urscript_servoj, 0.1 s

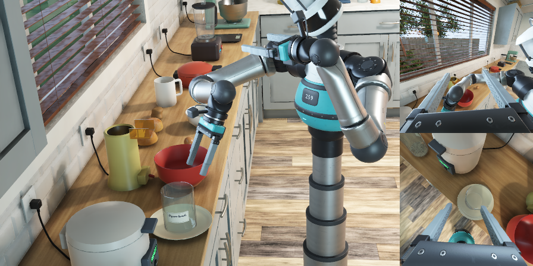R joints 71 27 -67 106 -130 102 74, 481 -63 220, 45 -6 -89, -14 -99 0, 70. L joints 64 37 -8 109 -57 76 -8, 333 56 576, 0 -100 -7, -99 -1 11, 80. Torso joints 395. Camera 1337 1194 1011, -52 -75 -41, -80 60 -7
servoj([1.2395, 0.4692, -1.1631, 1.8535, -2.2734, 1.7876, 1.3002]) # right
rq_move(31) # right
servoj([1.1194, 0.6514, -0.1473, 1.9100, -0.9952, 1.3208, -0.1469]) # left
rq_move(0) # left
set_torso([0.395])

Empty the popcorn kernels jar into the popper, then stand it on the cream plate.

halt
